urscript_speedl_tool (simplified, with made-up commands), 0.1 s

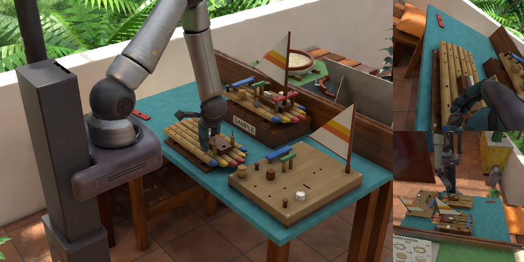R 6 873 1394, 0 100 0, -11 0 99, 17, tips 15 31 124, 24 62 126, 6 63 125, -10 43 56, -22 41 51. Base. Camera 986, -1 50 86, 100 3 0

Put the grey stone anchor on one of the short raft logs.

speedl(in_tool([0.049, 0.199, 0.012, 0.00, 0.00, 0.00]), a=5)
rq_move(249)
set_thumb([0.000, 0.000, 0.000])
set_index([0.000, 0.000, 0.000])
set_middle([0.000, 0.000, 0.000])
set_ring([0.000, 0.000, 0.000])
set_little([0.000, 0.000, 0.000])
set_base([0.000, 0.000, 0.00])
